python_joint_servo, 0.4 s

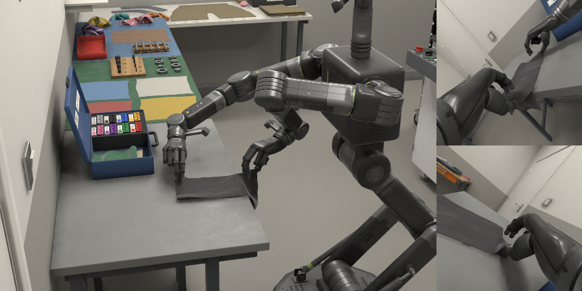R joints 70 23 -85 49 -19 50 81, 600 -10 884, 11 62 -77, 14 76 63, 25, tips 15 27 124, 24 67 125, 6 67 125, -10 40 66, -21 39 60. L joints 101 -19 -131 114 60 -115 167, 365 13 885, 48 26 -84, -73 -40 -55, 25, tips 15 -27 124, 24 -67 125, 6 -67 125, -10 -40 66, -22 -39 60. Torso joints 291. Base. Camera 796 1661 1808, -17 -88 -44, -98 20 -1
right.servo_j([1.230, 0.393, -1.476, 0.862, -0.330, 0.874, 1.421])
right.gripper.move(0.025)
right.move_thumb(0.015, 0.027, 0.124)
right.move_index(0.024, 0.067, 0.125)
right.move_middle(0.006, 0.067, 0.125)
right.move_ring(-0.010, 0.040, 0.066)
right.move_little(-0.021, 0.039, 0.060)
left.servo_j([1.758, -0.326, -2.287, 1.992, 1.055, -2.014, 2.909])
left.gripper.move(0.025)
left.move_thumb(0.015, -0.027, 0.124)
left.move_index(0.024, -0.067, 0.125)
left.move_middle(0.006, -0.067, 0.125)
left.move_ring(-0.010, -0.040, 0.066)
left.move_little(-0.022, -0.039, 0.060)
torso.move(0.291)
base.move(0.000, 0.000, 0.000)

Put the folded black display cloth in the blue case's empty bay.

right.servo_j([1.225, 0.445, -1.474, 0.917, -0.330, 0.841, 1.430])
right.move_thumb(0.015, 0.026, 0.124)
left.servo_j([1.751, -0.357, -2.290, 1.986, 1.017, -2.004, 2.884])
left.move_middle(0.006, -0.068, 0.125)
left.move_little(-0.021, -0.039, 0.059)
